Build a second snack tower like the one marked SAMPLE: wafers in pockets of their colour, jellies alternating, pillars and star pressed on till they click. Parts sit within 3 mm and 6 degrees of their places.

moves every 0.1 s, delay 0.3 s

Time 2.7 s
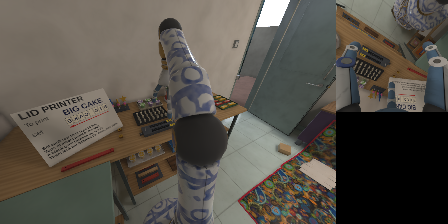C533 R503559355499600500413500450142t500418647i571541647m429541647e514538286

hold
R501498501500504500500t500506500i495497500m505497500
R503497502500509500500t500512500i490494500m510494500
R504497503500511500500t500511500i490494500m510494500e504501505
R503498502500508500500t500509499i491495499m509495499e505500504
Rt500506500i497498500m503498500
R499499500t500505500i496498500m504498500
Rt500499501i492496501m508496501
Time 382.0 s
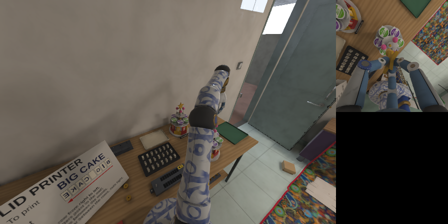C533 R578600398512599503560495420002t500485646i505503646m495504645e531559328

hold
hold
hold
R500504498502500502500
R500509497504500503500
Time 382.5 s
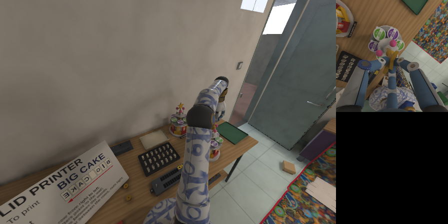C533 R580612397514599502557494418002t500485646i505503646m495504645e528559328

R500509498
R499509499
R499512500
R500514500
R500513500
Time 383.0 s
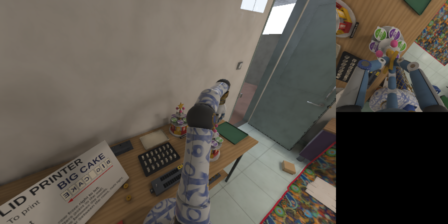C533 R580615397511599506557498418002t500485646i505503646m495504645e528557326

R500511500
R500511501i477485481m521486483
Rm521485483
R501509500m520485483
hold
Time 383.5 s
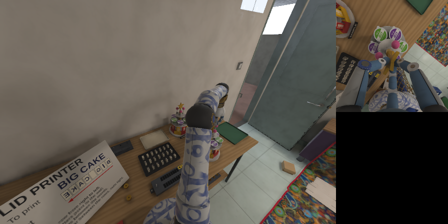C533 R580619397511599507557499418000t500486645i504504645m498504644e528557326

R501508500
R501503500
R501497500
R501497500
Ri477485480
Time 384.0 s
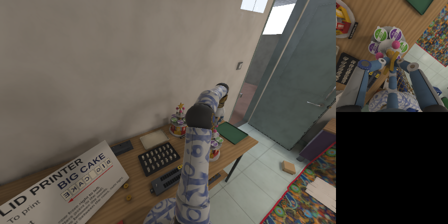C533 R580619397511599507557499418000t500486645i503504645m498504644e527556326

hold
Rm522486481
hold
hold
R500500499
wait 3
Rt500512494i486491490m513491491
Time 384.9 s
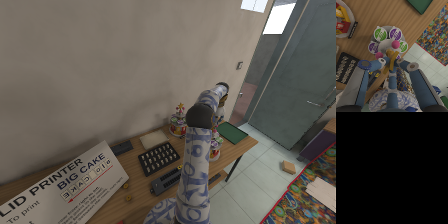C533 R580619397511599506557498418001t500486646i504504646m497504645e527557326

Rt500501499i498499499m501499499
Rt500499500i501500500m499500500
Rt500499500i501500500m499500500
Rt500499499i501501499m499501499
Rt500498500i501501499m499501499
Rt500492500i509505499m490505500
Rt500490500i511506500m489505501
Rt500494500
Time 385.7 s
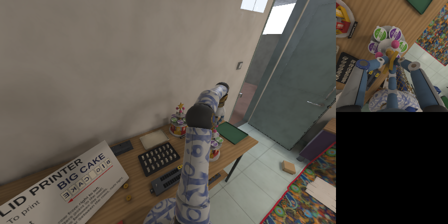C533 R580619397511599506557498418007t500482646i507505647m493505645e527557326

Rt500500501m494502501
Rt500504500
Rt500504500i501500500
hold
hold
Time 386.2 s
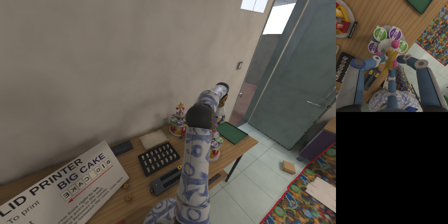C533 R580619397511599506557498418029t500475647i518511646m482510646e527557326

R500494500
R499485500t500497500i503501500m497502500
R496473497499495501500t500496500i504502500m496502500
R490463494498488501500m497502500
R479464487497478502500
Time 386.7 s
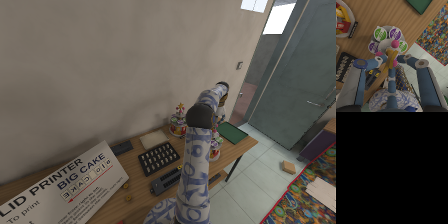C533 R580617397511599506557498418027t500478646i519511646m481511646e527557326

R470471482495470502500
R467477479495466503500
R466481480495464504500
R467485479496464504500
R468488480496466504500
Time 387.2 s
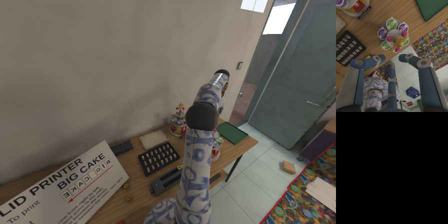C533 R570600390507600504583496445036t500474646i522513646m478513647e526552319

R475495484497474503500
R484502490498483502500
R492503495499491502500
R497501499499497501500
hold
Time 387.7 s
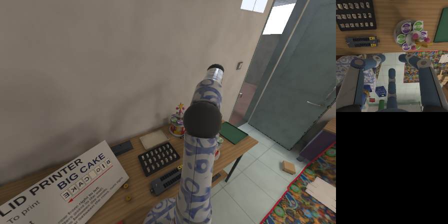C533 R554595380501600501600499499036t500474646i523513646m478513647e522544307

hold
hold
hold
hold
hold
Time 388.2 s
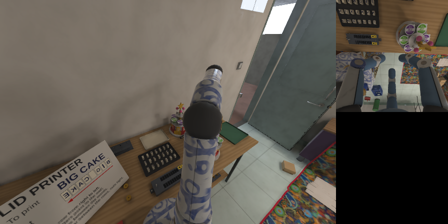C533 R553595380500600500600500504036t500474646i523513646m478513647e522544306

hold
hold
hold
hold
hold
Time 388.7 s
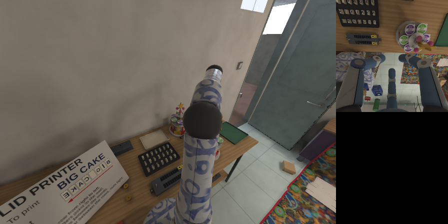C533 R553595380500600500600500504036t500474646i523513646m478513647e522544306

done
